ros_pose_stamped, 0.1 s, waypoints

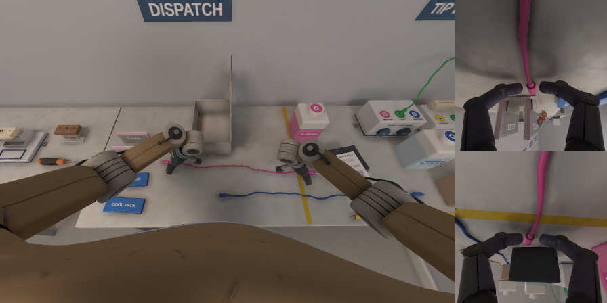R 400 -294 809, 10 -57 -82, 99 16 1, 22, tips 0 -20 129, 0 19 130. L 387 286 808, 3 58 -81, -100 5 0, 22, tips 0 20 129, 0 -20 130. Base. Head 6 60. Camera 82 7 1485, 49 5 -87, 10 -100 0
right_pose: {position: {x: 0.4000, y: -0.2943, z: 0.8086}, orientation: {x: 0.617, y: 0.727, z: -0.192, w: 0.233}}
right_gripper: {position: 0.0224}
right_thumb: {thumb_x: 0.0000, thumb_y: -0.0196, thumb_z: 0.1293}
right_index: {index_x: 0.0000, index_y: 0.0194, index_z: 0.1298}
left_pose: {position: {x: 0.3874, y: 0.2861, z: 0.8083}, orientation: {x: -0.657, y: 0.689, z: 0.211, w: 0.223}}
left_gripper: {position: 0.0225}
left_thumb: {thumb_x: 0.0000, thumb_y: 0.0195, thumb_z: 0.1293}
left_index: {index_x: 0.0000, index_y: -0.0196, index_z: 0.1295}
base: {forward: 0.0000, left: 0.0000, turn_left: 0.000}
head: {pan: 0.099, tilt: 1.049}

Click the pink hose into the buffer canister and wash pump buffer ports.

right_pose: {position: {x: 0.4000, y: -0.2943, z: 0.7986}, orientation: {x: 0.616, y: 0.731, z: -0.185, w: 0.228}}
right_gripper: {position: 0.0181}
right_thumb: {thumb_x: 0.0000, thumb_y: -0.0171, thumb_z: 0.1284}
right_index: {index_x: 0.0000, index_y: 0.0137, index_z: 0.1277}
left_pose: {position: {x: 0.3879, y: 0.2861, z: 0.7999}, orientation: {x: -0.658, y: 0.689, z: 0.208, w: 0.221}}
left_gripper: {position: 0.0144}
left_thumb: {thumb_x: 0.0000, thumb_y: 0.0184, thumb_z: 0.1293}
left_index: {index_x: 0.0000, index_y: -0.0169, index_z: 0.1296}
base: {forward: -0.0001, left: 0.0001, turn_left: 0.000}
head: {pan: 0.099, tilt: 1.047}
